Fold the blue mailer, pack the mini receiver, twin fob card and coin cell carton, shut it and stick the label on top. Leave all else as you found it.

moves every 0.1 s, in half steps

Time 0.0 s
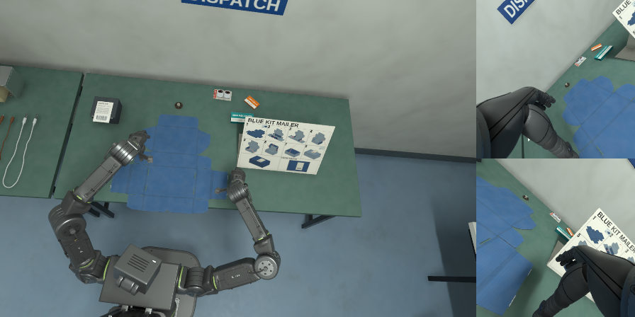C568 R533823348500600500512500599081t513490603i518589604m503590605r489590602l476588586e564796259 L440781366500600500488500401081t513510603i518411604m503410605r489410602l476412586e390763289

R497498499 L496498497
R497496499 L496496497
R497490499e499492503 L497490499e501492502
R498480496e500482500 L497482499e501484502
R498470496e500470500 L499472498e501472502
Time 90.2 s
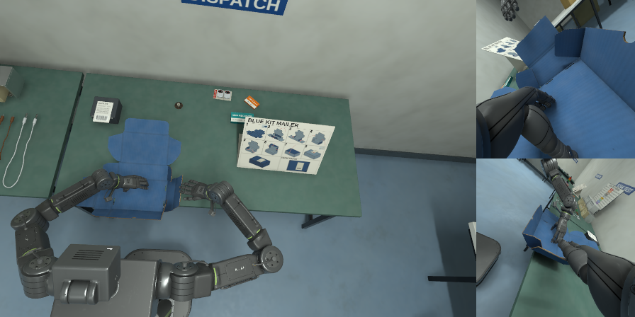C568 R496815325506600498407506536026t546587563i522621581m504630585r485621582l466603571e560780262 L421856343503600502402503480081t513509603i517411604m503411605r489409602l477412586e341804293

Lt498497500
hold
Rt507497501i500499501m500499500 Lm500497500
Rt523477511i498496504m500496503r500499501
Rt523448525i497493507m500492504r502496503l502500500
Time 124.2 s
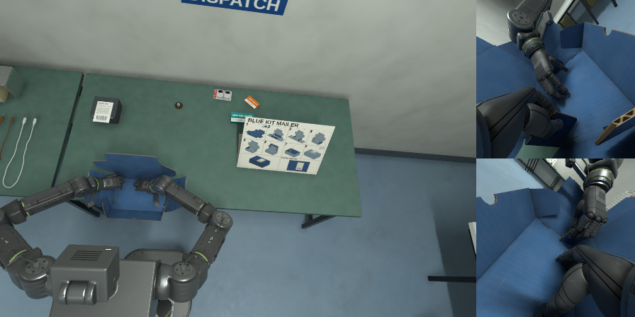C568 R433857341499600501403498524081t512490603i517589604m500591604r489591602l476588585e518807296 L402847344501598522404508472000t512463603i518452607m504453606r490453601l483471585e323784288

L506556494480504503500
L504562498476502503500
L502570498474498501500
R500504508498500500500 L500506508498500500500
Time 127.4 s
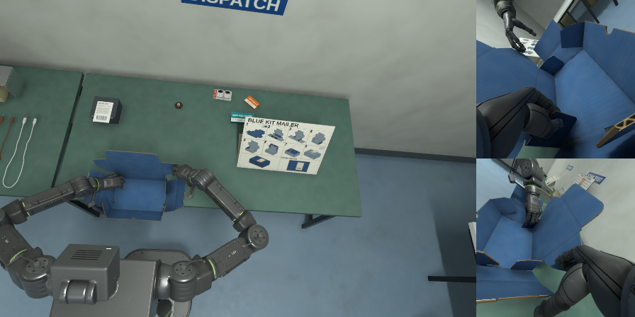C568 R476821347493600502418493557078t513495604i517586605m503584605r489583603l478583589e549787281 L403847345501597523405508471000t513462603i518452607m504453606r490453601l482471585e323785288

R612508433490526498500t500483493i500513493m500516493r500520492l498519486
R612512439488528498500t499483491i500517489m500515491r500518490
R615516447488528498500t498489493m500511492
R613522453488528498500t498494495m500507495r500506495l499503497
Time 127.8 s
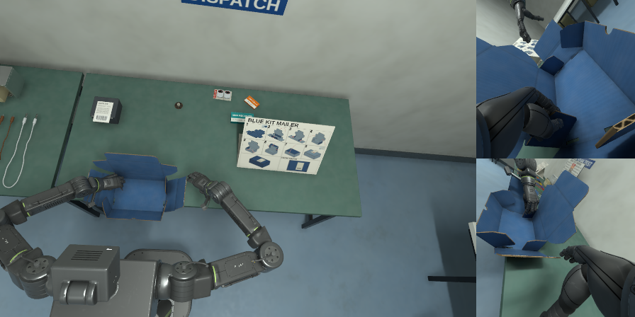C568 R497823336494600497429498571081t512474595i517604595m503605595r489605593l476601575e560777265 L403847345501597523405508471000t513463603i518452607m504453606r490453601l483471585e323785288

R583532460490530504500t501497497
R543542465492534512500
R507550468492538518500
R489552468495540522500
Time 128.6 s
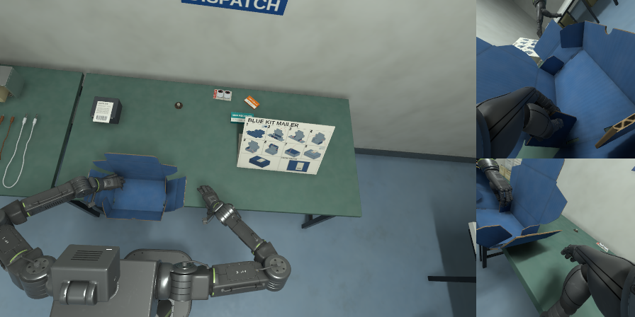C568 R500837324473596498466492594081t513472593i517606593m503606594r489607591l475602573e564767252 L403847345501597523405508471000t513463603i518452607m504453606r490453601l483471585e323785288

R469542471497536526500
R459530471497532524500
R451520471497530524500
R447516473499528524500
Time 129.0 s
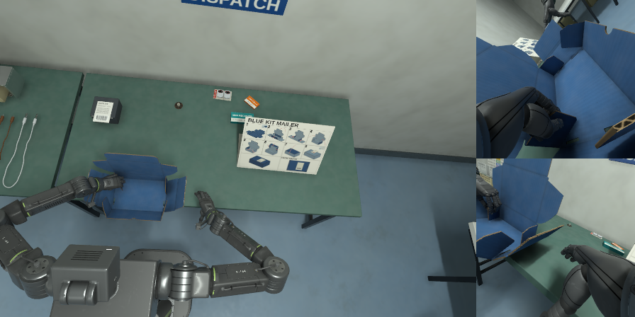C568 R494842319460592502485491598081t513472593i517606593m503606594r489607591l475602573e564771250 L403847345501597523405508471000t513463603i518452607m504453606r490453601l483471585e323785288

R447514473499528524500
R447512475499528522500
R462508483498522518500
R476504493
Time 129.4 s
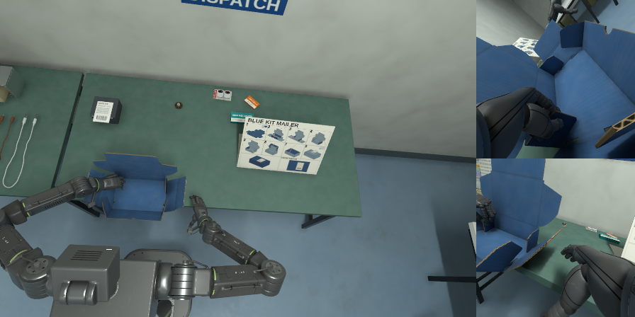C568 R486844315450586508500490600081t513472593i517606593m503606594r489607591l475602573e562778248 L403847344501597523405508471000t513463603i518452607m504453606r490453601l483471585e323785288

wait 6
R500502504
hold
hold
R488500500502502500500
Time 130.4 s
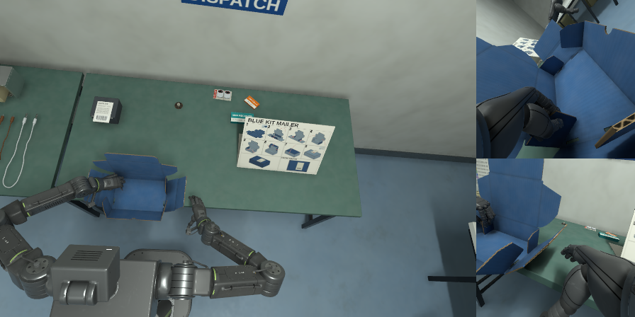C568 R485844315449586509501490600081t513472593i517606593m503606594r489607591l475602573e562779247 L403847344501597523405508471000t513463603i518452607m504453606r490453601l483471585e323785288

R476500497504506500500m500501500r500501500
R456500497508510500500e482554495
R440504500510514500500t500499499i500501499m500501499r500501499l500501499e468580493
R428506504512516502500
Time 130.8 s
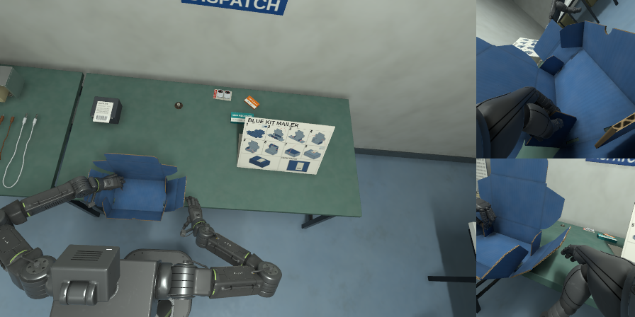C568 R479844314450585514505487599081t513472592i517606593m503607594r489608591l475603573e560786246 L403847344501597523405508471000t513463603i518452607m504453606r490453601l483471585e323785288

R422506504512518502500t500498498i500502498m500501498r500501499l499501498
R420508504512518502500t500499499m500501499
R422508504512518500500t500499499i500502499m500502499r500502499
R428508506514516498500l500502498
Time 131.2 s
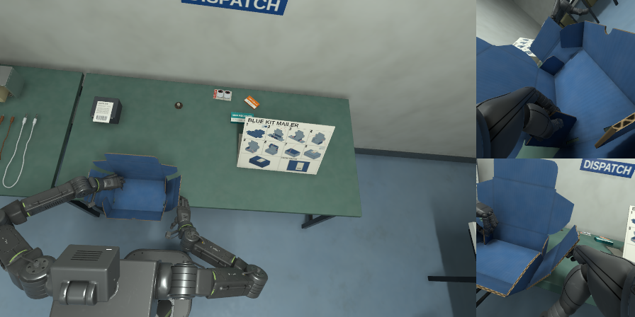C568 R467845315452584525515480597081t513471591i517608591m503608592r489609590l475602574e549804244 L403847344501597523405508471000t513463603i518452607m504453606r490453601l483471585e323785288

R434506506514514496500t500499499i501501499m500502499r500502498l499503497
R438504506514514496500i501501499m500501499e424574490
R444504506514514496500t500501502i501498502m500498502r500498502l500500501
R460502507510510496500t500504503i500497503m500498501
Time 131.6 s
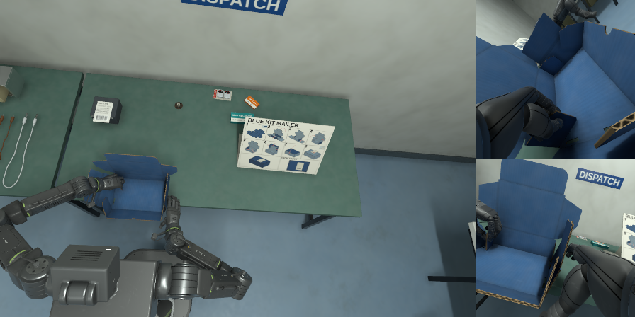C568 R457845316455583534522473594081t513470590i517610590m503610592r489610588l474604571e537817242 L403847344501597523405508471000t513463603i518452607m504453606r490453601l483471585e323785288

R480500509506506496500t500508505i500494504m500497501r500495504l501497503
R494496510502504498500t500512507i500491505m500496502
R500496510502504500500t500510506r500495503l501497504
R502494510t500503502i501497502m500499501
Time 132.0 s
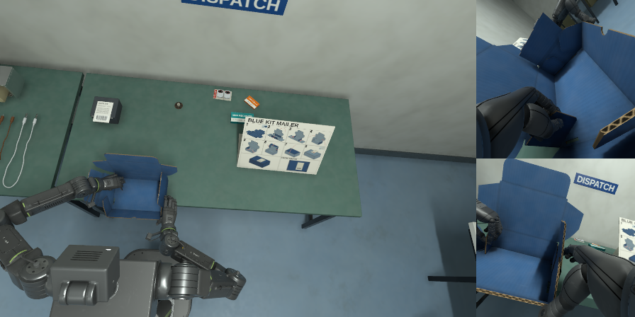C568 R454845317459582539525469592081t513478596i517604594m503606594r489606592l475601574e532820241 L403847344501597523405508471000t513463603i518452607m504453606r490453601l483471585e323785288

R502496510502502500500t500498499i501500500r500497502l501498503
R502496510502502498500t500498499i501500500r500497502l501498502
R502494510504504498500t499500500i500499501m500499501
R502494510t500502501i500498501m500498501r500498502l500499501
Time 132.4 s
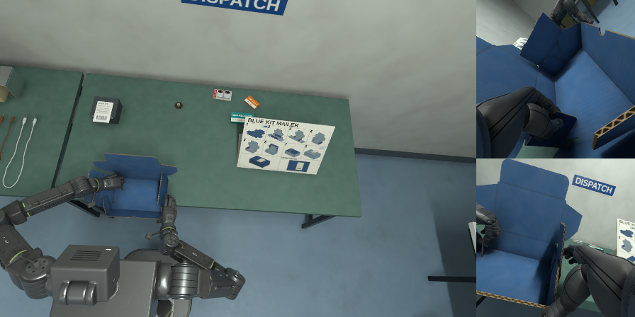C568 R454844318460582542526467591081t513479597i517602595m503605595r489601595l477598578e532821241 L403847344501597523405508471000t513463603i518452607m504453606r490453601l483471585e323785288

R502494508502504500500t500504502i500497502m500497502r500498502l500498501
R502494508502504500500t500506503i501496502m500497502r500498502l500498502
R502494508504504500500t500507503i501496502m500497502
R502494510504504498500t500503502i501498502r500498501l499500500
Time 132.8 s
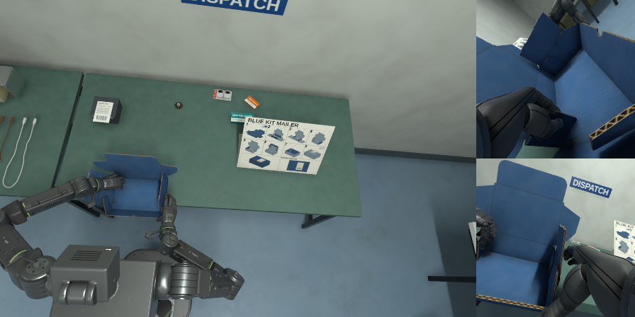C568 R454843319461581543528466590081t513483599i517599597m503602597r489599597l477595581e531822241 L403847344501597523405508471000t513463603i518452607m504453606r490453601l483471585e323785288

R502494510502504498500t500499500i501500501l499499500
R500496510500504498500t500499500i500500501m500499501r500498501l500499501
R500496510500504500500t500501500i500499501m500498502r500498501l500498501
R500498512502504500500t500503501i500497502r500497502l500498502
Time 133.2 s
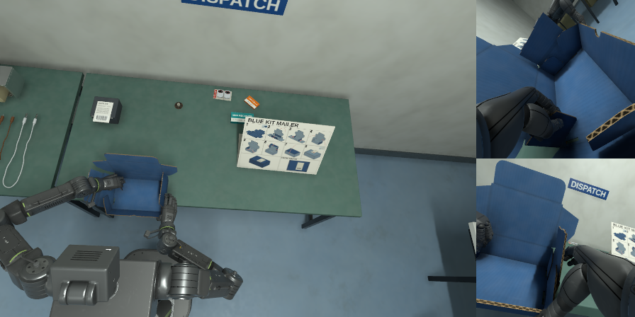C568 R455841320463581546530464588081t512484600i517598599m503600598r489597598l476594581e529822241 L403847344501597523405508471000t513463603i518452607m504453606r490453601l483471585e323785288

R500498512502504500500t500505502i500496502m500497502
R500498512502506500500t501506502i501496502m500497501r500498501l500498501
R498498512502506498500t501507503i501496502m500497502r500498501l500498501
R498498512502506498500t501508503i501496502m500497502r500498501l500498501
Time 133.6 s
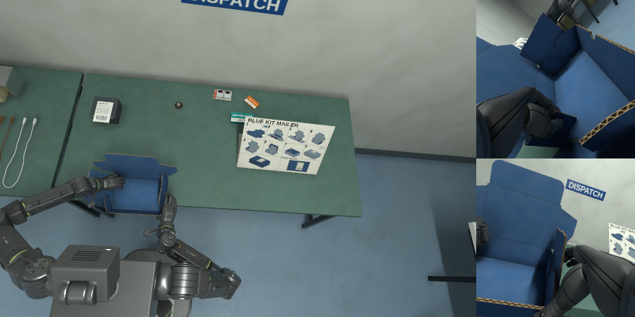C568 R455841321464580548533463587081t512489601i517593601m503597600r490594600l477591583e528824242 L403847344501597523405508471000t513463603i518452607m504453606r490453601l483471585e323785288

R498498512502506498500t501508503i500496502m500497502r500498501l500499501
R498500512502506500500t501510502i500495502m500496501r500498501l500498502
R498500512502506500500t501511502i500494502m500495502r500497502l500497502
Rt501511502i500494502r500497501
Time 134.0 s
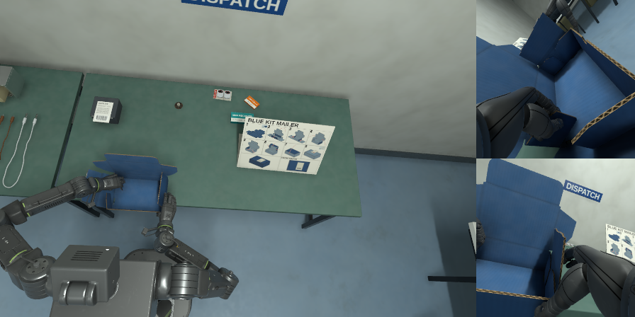C568 R454840322466580550535461585081t512496604i517588603m503592602r490592601l476589585e525825242 L403847344501597523405508471000t513463603i518452607m504453606r490453601l483471585e323785288

Rt501510502i500494502m500496502l500498501
Rt501514503i500491504m500493503r500494500l500497502
Rl500497502
Rt501516500i500487502m500489501r500493500l500495503
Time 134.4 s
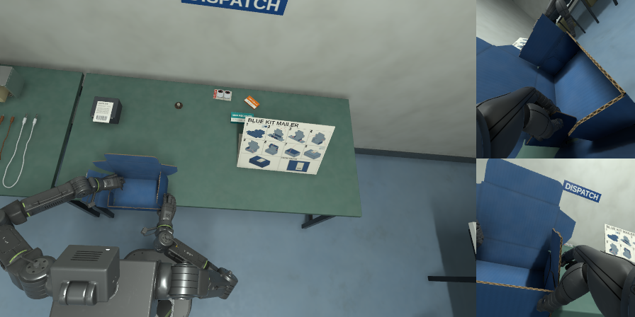C568 R454840323467580551536461585069t512503606i517583606m503587605r490587602l477587586e525825242 L403847344501597523405508471000t513463603i518452607m504453606r490453601l483471585e323785288

R500502506t501506500i501493501m500493500r500492500l500493504
R500502506t500498499i501498499m500498499
Ri501501499
Ri501501499
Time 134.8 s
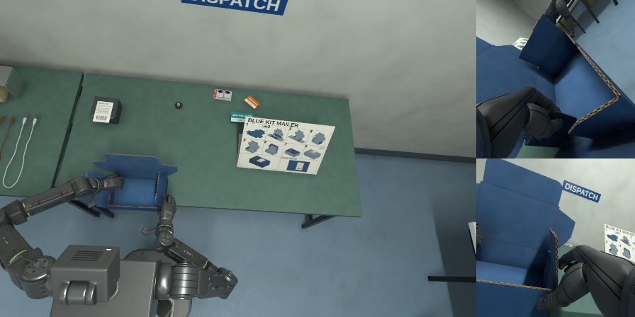C568 R455840323467579551536461585061t512505606i516577607m504580605r490578602l477579590e525825242 L403847344501597523405508471000t513463603i518452607m504453606r490453601l483471585e323785288

R496502504502488496500i501501499
R490500506506476490500t500502500i501500499m500499500
R488498506508466486500t500504500i502499499e541476531
R484496508508462484500i502499499r500499500
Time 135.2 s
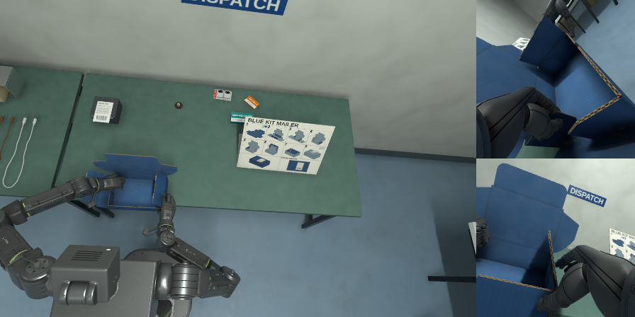C568 R454840323466580550527457586062t512504606i514577607m503580605r490578602l477579590e528824244 L403847344501597523405508471000t513463603i518452607m504453606r490453601l483471585e323785288

R482496508510460484500t500501500i503500499l500499500
R480498509507460482500i504500499
R480500509501460478500i504500499
R482502508495462474500i503500499
